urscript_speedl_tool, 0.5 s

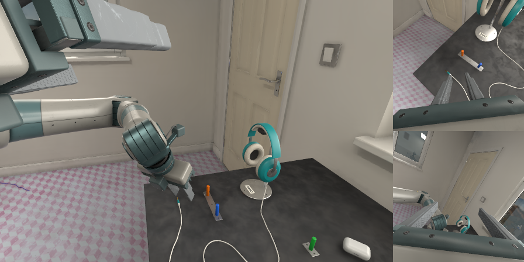R -102 25 255, 29 7 96, 91 -32 -25, 128. L -36 417 487, 25 87 42, 88 -3 -47, 40. Camera 503, 0 41 91, 100 -1 0

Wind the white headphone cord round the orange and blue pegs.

speedl(in_tool([0.000, 0.000, 0.000, 0.00, 0.00, 0.00]), a=5) # right
rq_move(0) # right
speedl(in_tool([-0.045, 0.017, 0.008, 0.12, -0.13, -0.15]), a=5) # left
rq_move(175) # left
